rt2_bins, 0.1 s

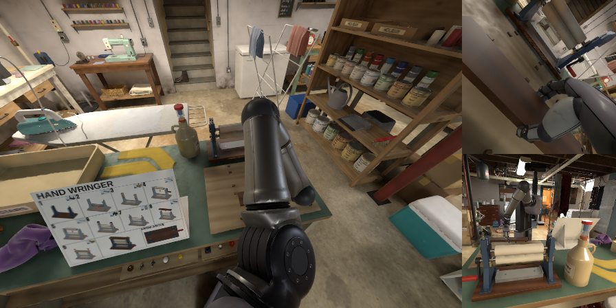R 134 -475 73, 6 -6 -100, 71 -70 9, 53, tips 13 7 105, 20 72 105, 5 72 105, -8 34 48. Base. Head -56 46. Camera 95 -70 681, 39 -58 -72, -83 -56 0

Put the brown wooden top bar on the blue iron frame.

0 136 123 143 128 128 128 136 128 128 128 128 128 128 128 128 128 128 128 128 128 128 128 128 128
